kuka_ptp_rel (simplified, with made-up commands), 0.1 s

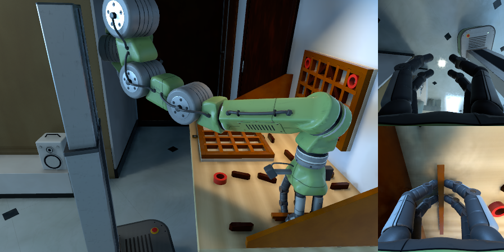R joints 52 10 55 39 132 131 6, 390 -593 16, 0 0 -100, 27 96 0, 9, tips 19 -12 147, 18 13 147, -18 13 147, -18 -13 147. L joints 67 -43 82 78 70 -159 83, 205 480 58, 1 0 -100, -18 -98 0, 30, tips 18 23 147, 18 -23 147, -18 -23 147, -18 23 147. Torso joints 843. Base. Camera 20 -927 445, 27 86 -43, 96 -29 1

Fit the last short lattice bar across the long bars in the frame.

R: PTP_REL {A1 0.00, A2 -0.06, A3 0.06, A4 0.03, A5 -0.02, A6 0.03, A7 -0.02}
R: GRIP(0.0)
R: SET_thumb({thumb_x 0.0, thumb_y 6.4, thumb_z -3.7})
R: SET_index({index_x 0.0, index_y -9.3, index_z -5.2})
R: SET_middle({middle_x 0.0, middle_y -9.4, middle_z -5.3})
R: SET_ring({ring_x 0.0, ring_y 9.5, ring_z -5.3})
L: GRIP(29.8)
